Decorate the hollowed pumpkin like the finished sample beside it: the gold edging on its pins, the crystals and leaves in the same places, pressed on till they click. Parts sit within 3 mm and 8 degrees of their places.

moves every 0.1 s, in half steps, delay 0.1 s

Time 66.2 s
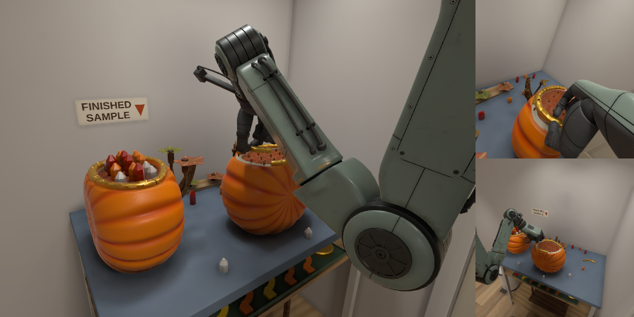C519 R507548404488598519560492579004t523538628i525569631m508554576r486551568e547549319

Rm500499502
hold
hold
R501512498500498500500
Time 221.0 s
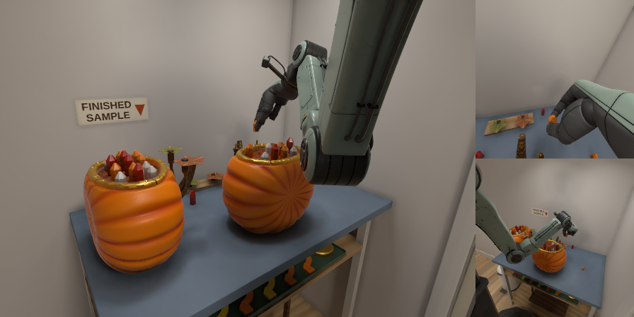C519 R515543464458591501498498600002t519542648i521573650m508554576r487551567e540537356

R503496393
R500500405
R496504418
R496512435
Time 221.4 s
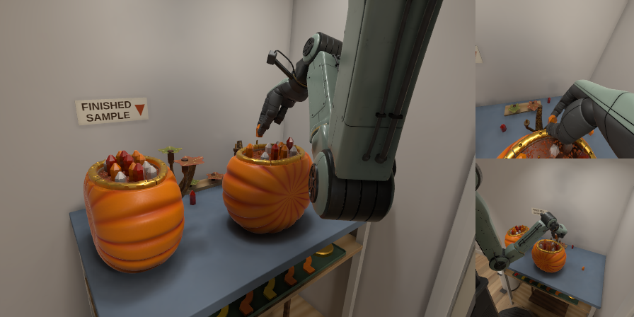C519 R516542436458591500498499600002t519542648i521573650m508554576r487551567e538541336

R497522451
R499526472
R500526491498500499500t503517494
R501518498
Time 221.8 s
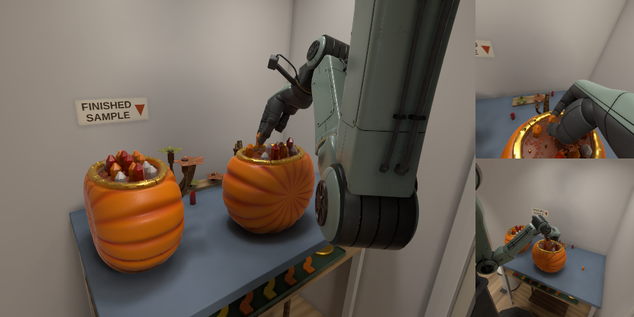C519 R515545425458591500498499600002t519542648i521573650m508554576r487551567e537541323

hold
hold
R500500500
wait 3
R499502502
R499504502502498501500
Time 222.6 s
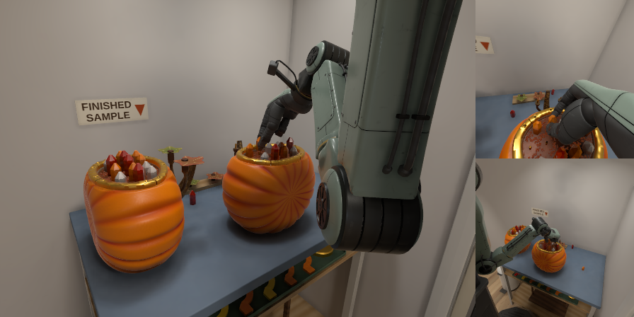C519 R515548425458591499498500600002t520542648i521573649m508554576r487551567e537541322

R500508500
R500510500
R500512500
R500512500
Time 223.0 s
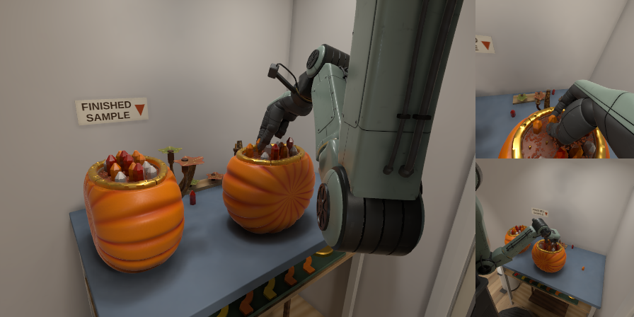C519 R515549425458591499497499600002t520542648i521573649m508554576r487551567e537541321

R500512500
R500512500
R500512500
R498516499
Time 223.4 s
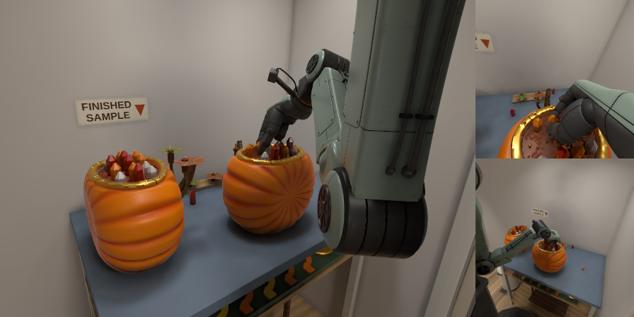C519 R515551425458591500497499600002t520542648i521573649m508554576r487551567e537541320

R498518499
R498518499
hold
hold
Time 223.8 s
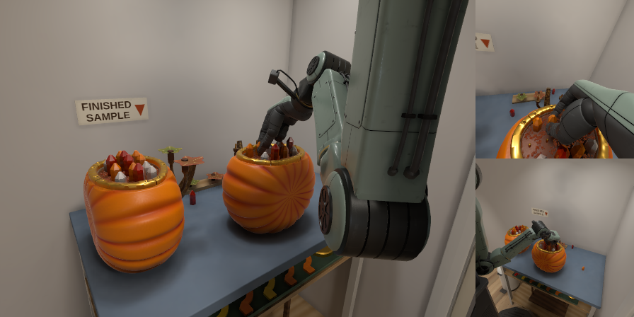C519 R515552425458591500497498600002t521542648i521573649m508554576r487551567e537541319

R497508501t500512497i501489497
R498502499t500503499i500497499
R498502499t500499500i500501500
R498498499
R498472499498502499500
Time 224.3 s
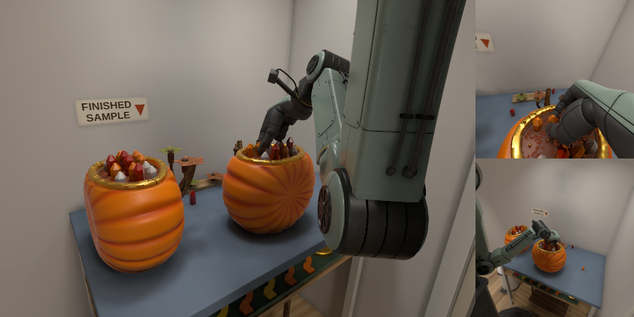C519 R515552425458591500497499600004t520541648i521574649m508554576r487551567e537541319

R497444501499504497500
R490434511500506496500
R481436528500508496500t500498500m500499505r500498504
R475450564500512496500t500497500i500500501r500497507
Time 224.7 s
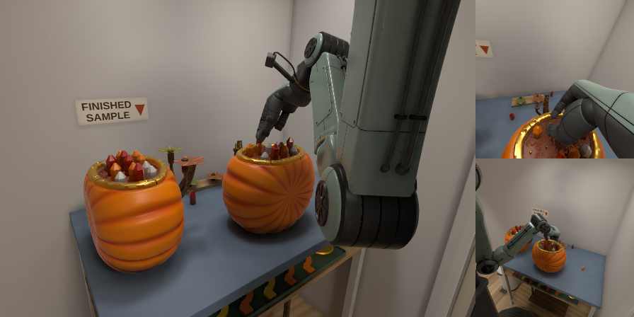C519 R514542426460592501500499600005t521540648i521574649m508554576r487551567e538541325

R473468599498516495500t499497501i499501501m500499509r500497508
R473500615499520493500m500500507r500499507
R475530611500520491500r500500505
R476556601500520491500t500499500m500500503r500500504
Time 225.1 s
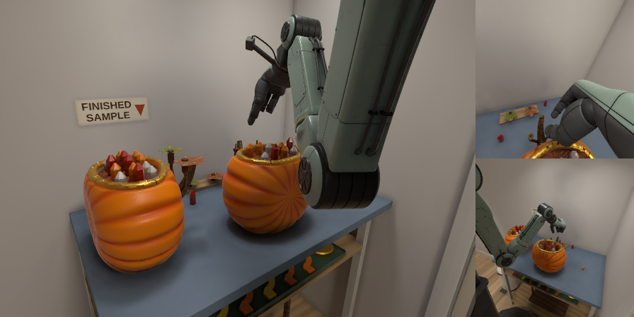C519 R509535445464593504512500599008t520537649i521576650m508552584r487548576e536539347

R477570594500522491500m500500503
R480580589500522491500r500500501
R481586587500522491500m500500502
R482586581499520493500
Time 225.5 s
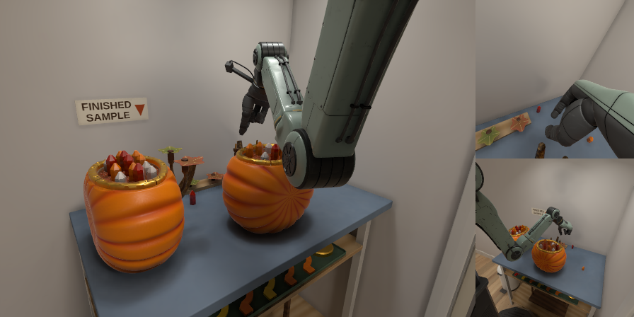C519 R504549467471595508527500596008t520536649i521576651m508552588r487548579e531536358

R484584577499518493500
R484578573501516494500
R487574568501514494500
R488568561500512496500
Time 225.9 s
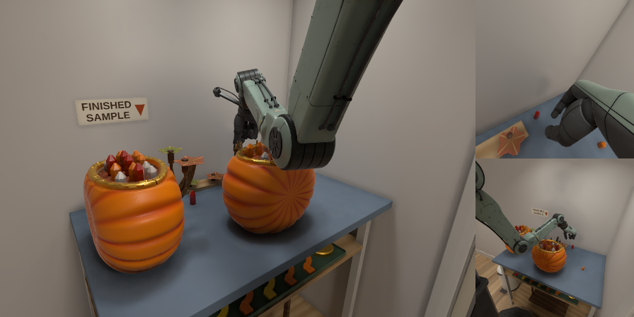C519 R500567484477597509539501592008t520536649i521576651m508552589r487548579e527532369

R488562557500510496500
R490554549500508496500
R494546542501506498500
R495538531
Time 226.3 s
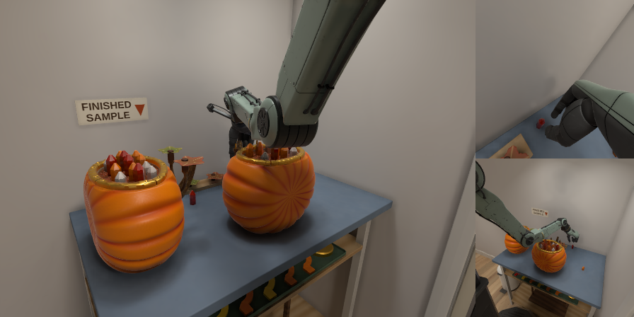C519 R497579496481598509546500589008t520536649i521576651m508552589r487548579e522525380

R498528521
R500518513
hold
hold
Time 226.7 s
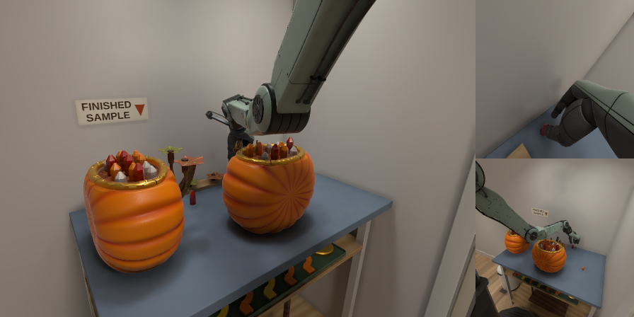C519 R496586503482598510547500588008t520536649i521576651m508552589r487548579e520520387

hold
hold
R501504498t500501500
R498520499t500497500i500503500
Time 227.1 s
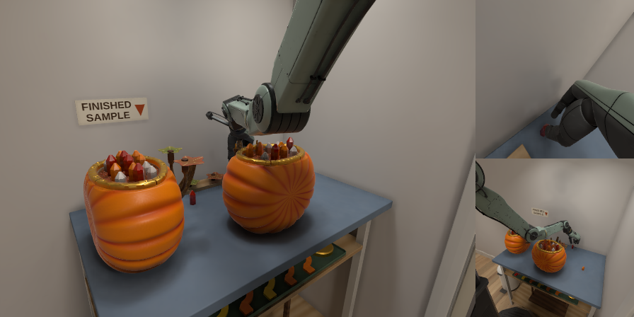C519 R496587503482598510547500588008t520536649i521576651m508552589r487548579e520520387

R496536498500498500500
R498538499
R501534498
R500524500
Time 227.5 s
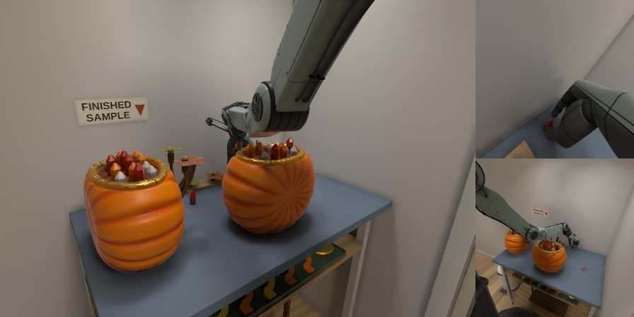C519 R496593503482598510546500589012t520534649i521578650m508552589r487548579e520519388

R500516500
R500506500500500500500
hold
hold
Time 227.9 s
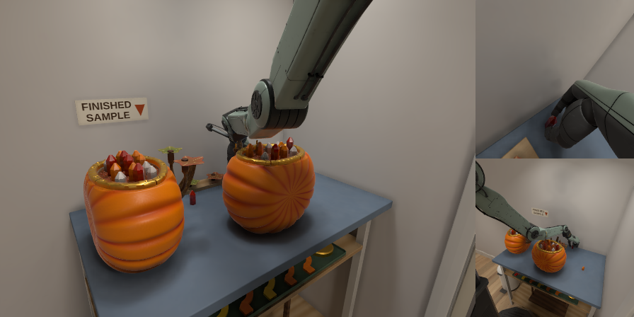C519 R496597503482598510546500589013t520533649i521578651m508552589r487548579e520519389

Rt500505500i500495500
Rt500506500i501494500
Ri501493500
Rt500505500i501493500
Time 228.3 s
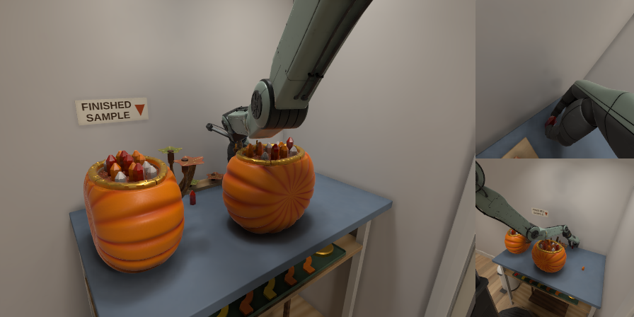C519 R496597503482598510547500589008t520537649i521575651m508552589r487548579e520519389

Rt500503499i500495499
Rt501511497i501489496m500500498r500501498
Rt502518494i503483493m500500496r500500496
Rt502521493i503481492
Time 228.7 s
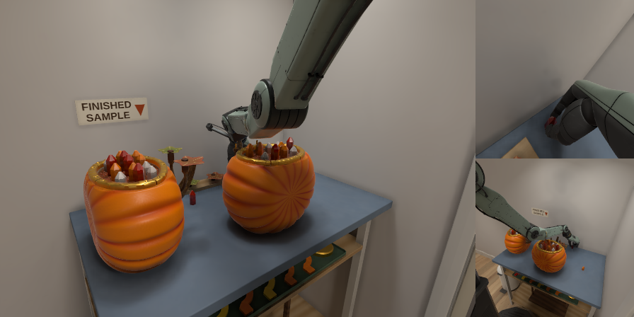C519 R496597503482598510547500589004t519539649i521571650m508552588r487549578e520519389

Rt502521493i503480493m500500496r500500496
Rm500500496r500500497
Rm500500496r500500497
Rm500500496r500501497
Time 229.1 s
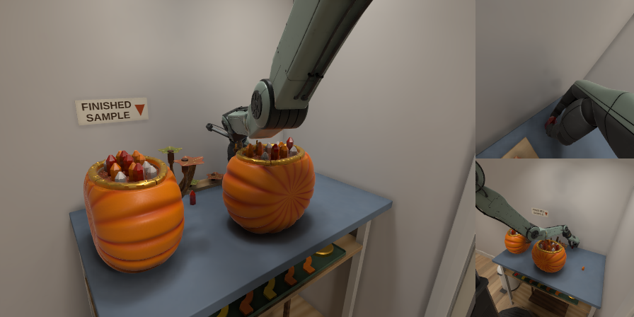C519 R496597503482598510547500589003t519540648i521571650m508552583r487548574e520519389

hold
R500496500m500500496r500501497
R500482500e500482500
R500466500m500501497r500501497e499464502
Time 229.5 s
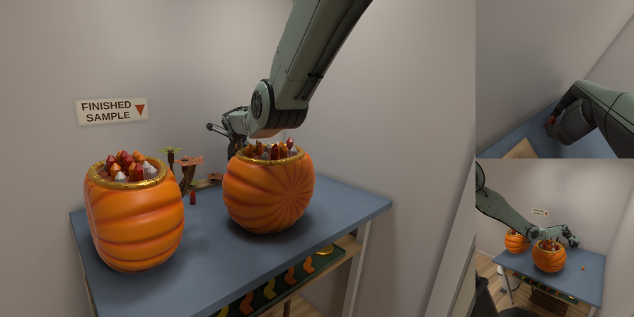C519 R496596503482598510547500589003t519540648i521571650m508553579r487550571e520519389

R500452500e500458500
R501448498e502462496
R500452500t504520493m500501499r500501499e501460498
R500460500e500458500
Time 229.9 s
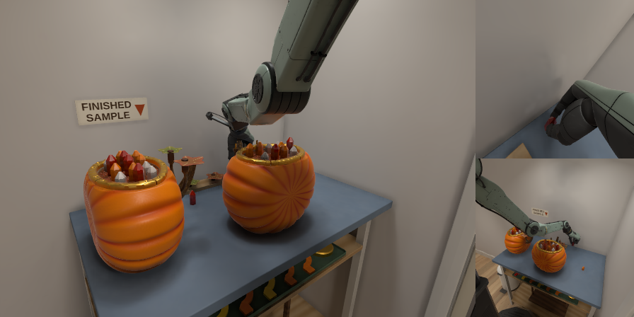C519 R496585503482598510547500588003t519540648i521571650m508554577r487551568e520511388

R500468500e499456502
R500480500e498462504
hold
hold
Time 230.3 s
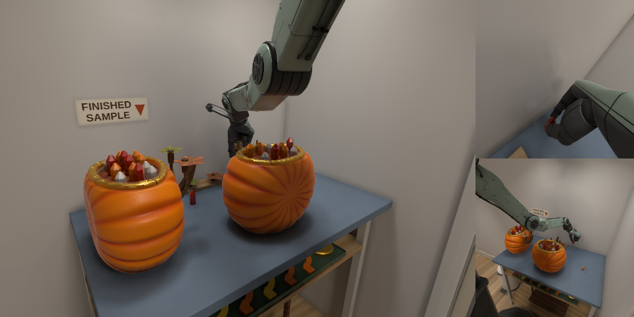C519 R496580503482598510546500589004t519540648i521571650m508554576r487551567e520502389

hold
hold
hold
R505484482
R508470464
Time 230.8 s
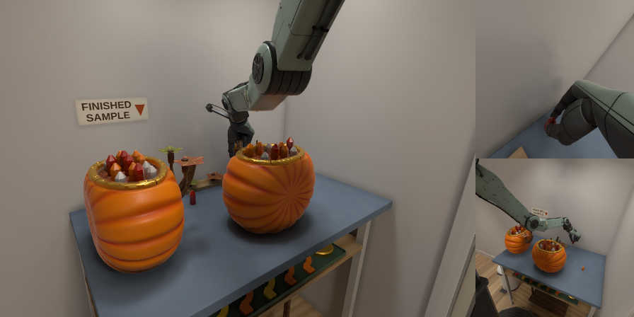C519 R496580503482598510547500589004t519540648i521571650m508554576r487551567e520501389

R512462452
R514458448
R515456447
R514456444
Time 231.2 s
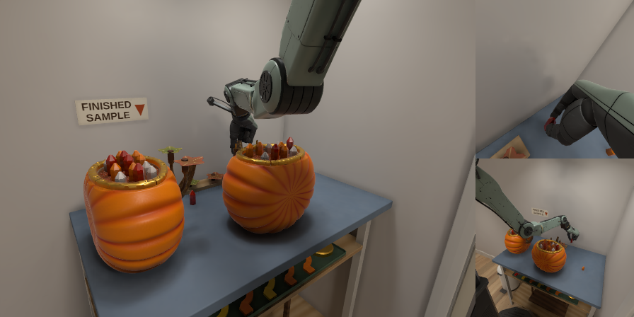C519 R499572493482598510547499588004t519540648i521571650m508554576r487551567e523510377

R518450437
R520442429498502499500
R520436420498508499500
R522432412497516501500
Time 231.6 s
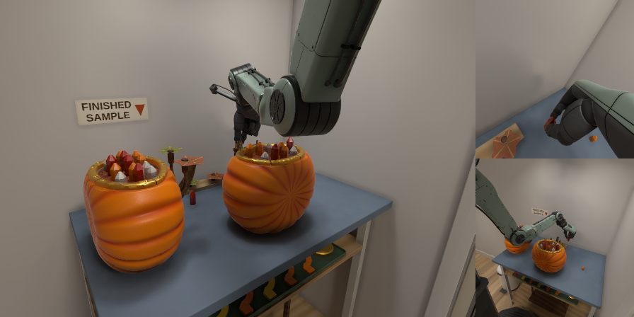C519 R502561480482598511547499588004t519540648i521571650m508554576r487551567e527517363

R525428405497522501500
R527428399498528499500
R525432393498532499500
R525440389496534498500
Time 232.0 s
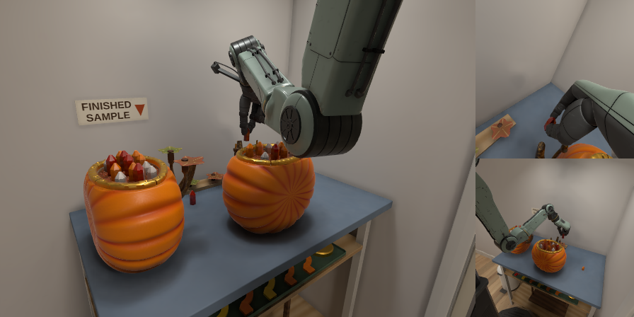C519 R508545459483598514561499579004t519540648i521571650m508554576r487551567e530521349

R527452385496534500500
R524468386497530501500
R520486390496526498500
R513506403496522498500
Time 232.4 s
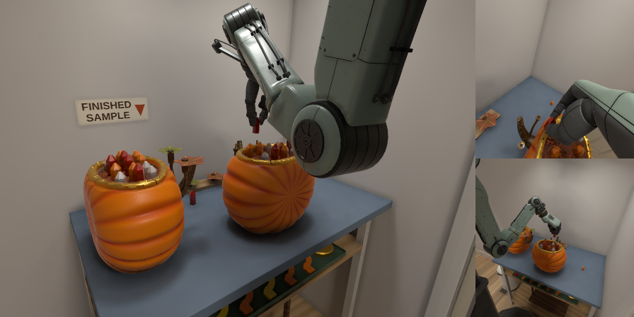C519 R514535435487598517578500562004t519540648i521571650m508554576r487551567e533524336

R507524422498516499500
R502540449497508501500
R500546470
R499540488498502499500
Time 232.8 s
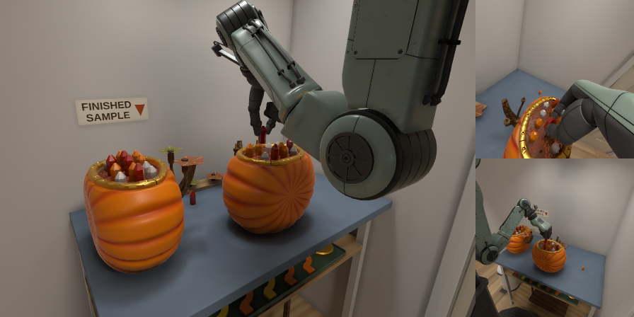C519 R516539418489598518585500552004t519540648i521571650m508554576r487551567e539524324

R499526497
R498512499
hold
hold
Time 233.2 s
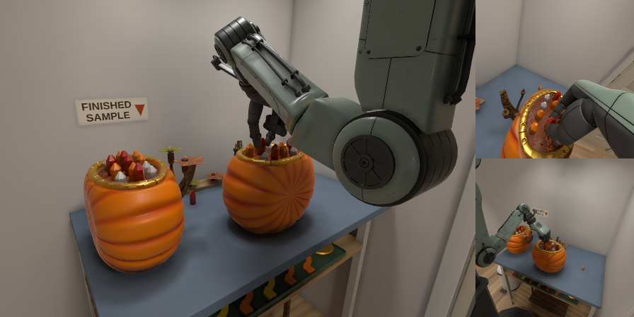C519 R515545416490598518586500552004t519540648i521571650m508554576r487551567e542524321

hold
hold
R500500500
R501504498506500497500
R502506496509500496500
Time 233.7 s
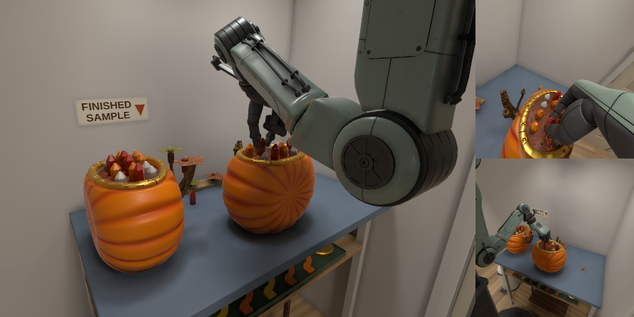C519 R515545416490598518586499552004t520540648i521571650m508554576r487551567e542524321

R502508496
R500510500
R500512500
R500510500
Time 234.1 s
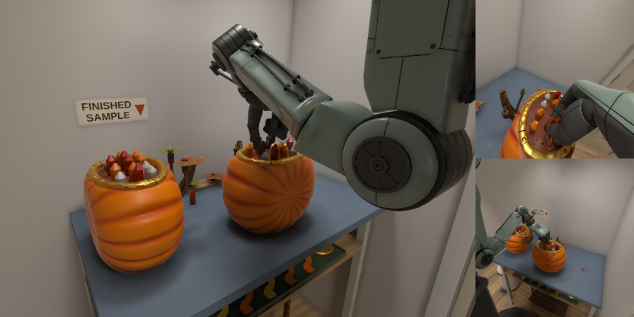C519 R516547416491597521586496552004t520540648i521571650m508554576r487551567e543524319

R500510500
R500514500
R500518500
R500520500
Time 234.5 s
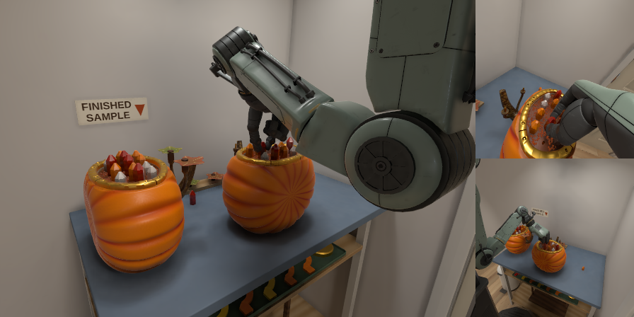C519 R516548416491597522586496552003t520540648i521571650m508554576r487551567e544524318

hold
Rt502520494i504479492
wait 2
R500508500t500512497i501488496
R500502500t499502499i499498499
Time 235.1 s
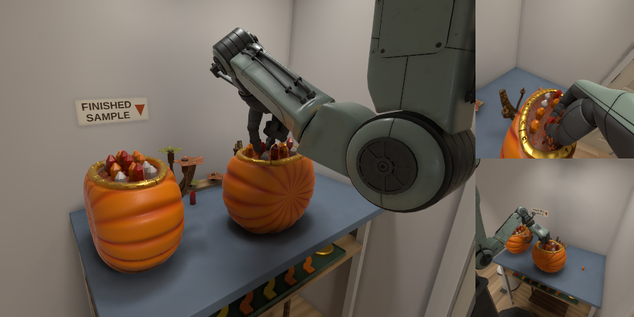C519 R516548416491597522586496552004t521540648i522571650m508554576r487551567e544524318

R499502502t499500500i499500500
R500498500t500499500i500501500
R497474501
R492452507t500499500i500501500
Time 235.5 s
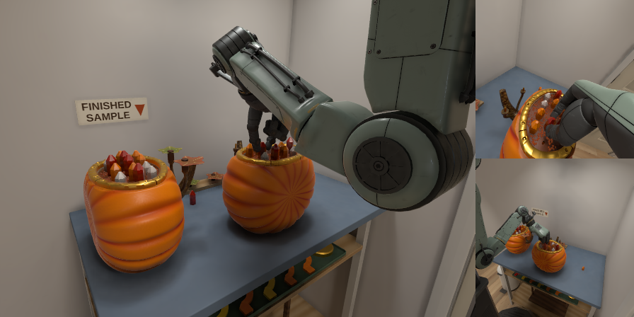C519 R516547416491597521586496552007t520538649i521573651m508554576r487551567e544524319

R469458524t500498500i499502500m500500501r500500501
R441480543t500499500i499504500m500501504r500498506
R417496549m500498508r500499506
R408510546m500498509r500499506
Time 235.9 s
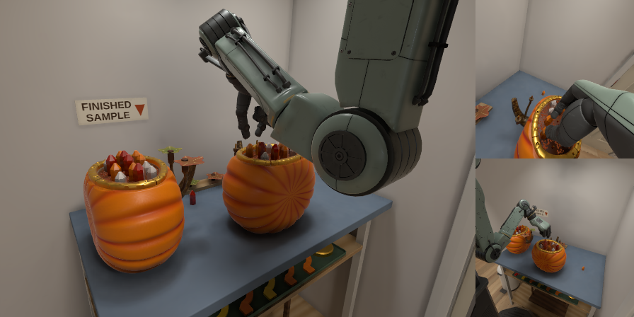C519 R509540421491597522586496552009t520537648i521575651m508555577r487551569e537524328

R412538542496504498500m499498507r500499506
R422564536492510498500m499501504r500499506
R433576532489512499500m500500503
R441576530488512498500m500500503
